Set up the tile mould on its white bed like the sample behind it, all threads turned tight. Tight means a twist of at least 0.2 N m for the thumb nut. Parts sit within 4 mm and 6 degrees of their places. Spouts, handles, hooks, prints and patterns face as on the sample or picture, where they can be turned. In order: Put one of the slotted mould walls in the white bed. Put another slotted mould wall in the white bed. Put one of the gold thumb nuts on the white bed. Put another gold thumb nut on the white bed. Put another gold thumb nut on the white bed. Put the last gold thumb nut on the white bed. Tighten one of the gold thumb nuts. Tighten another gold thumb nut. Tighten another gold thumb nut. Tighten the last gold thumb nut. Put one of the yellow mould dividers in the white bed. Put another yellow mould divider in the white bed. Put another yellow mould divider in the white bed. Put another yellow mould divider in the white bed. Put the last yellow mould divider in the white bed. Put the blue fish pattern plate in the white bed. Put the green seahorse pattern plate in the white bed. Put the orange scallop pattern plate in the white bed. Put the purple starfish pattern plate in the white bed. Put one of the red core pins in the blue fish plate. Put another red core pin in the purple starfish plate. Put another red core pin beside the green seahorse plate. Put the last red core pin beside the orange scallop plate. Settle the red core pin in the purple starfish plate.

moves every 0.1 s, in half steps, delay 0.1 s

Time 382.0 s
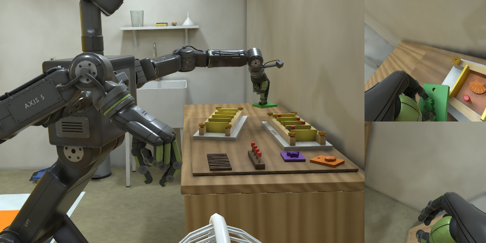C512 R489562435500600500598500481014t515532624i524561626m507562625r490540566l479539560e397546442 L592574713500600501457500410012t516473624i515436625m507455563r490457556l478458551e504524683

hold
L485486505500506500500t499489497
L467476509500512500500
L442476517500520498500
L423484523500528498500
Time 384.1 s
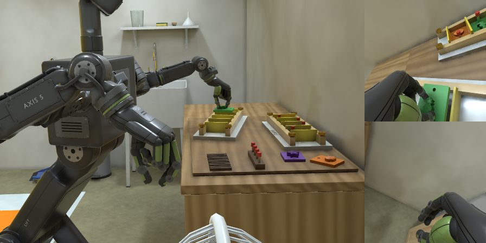C512 R489562435501600500598500481014t515532624i524561626m507562625r490540566l479539560e397546442 L548580727501600499410500457012t515473624i515436625m507455563r490457556l478458551e454550698

L503512497
L502508498
L500508498
L500506498
L500502500
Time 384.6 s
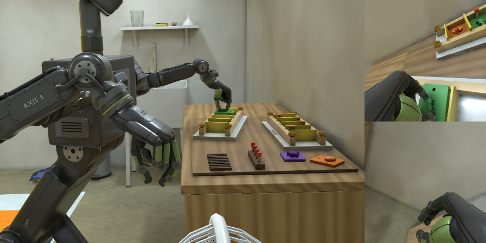C512 R489562435500600500598500481014t515532624i524561626m507562625r490540566l479539560e397546442 L548584727500600498410499457012t516472624i515436625m507455563r490457556l478458551e454550698

hold
hold
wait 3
L502498498
hold
hold
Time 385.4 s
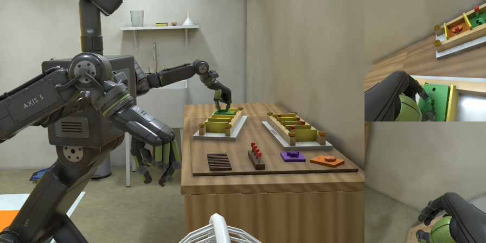C512 R489562435501600500598500481014t515532624i524561626m507562625r490540566l479539560e397546442 L548584727500600498410499457012t516472624i515436625m507455563r490457556l478458551e454550697

L502504498500504500500
L502510500502508500500
L500510500
L500508498
L500508498
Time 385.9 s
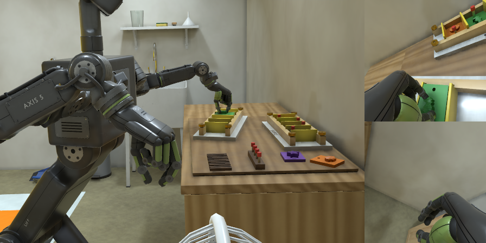C512 R489562435501600500598500481014t515532624i524561626m507562625r490540566l479539560e397546442 L548586727500600499408500460012t516472624i515436625m507455563r490457556l478458551e454551697

L500506500
Lt499489497
L502500498
L502498498
Le502508498
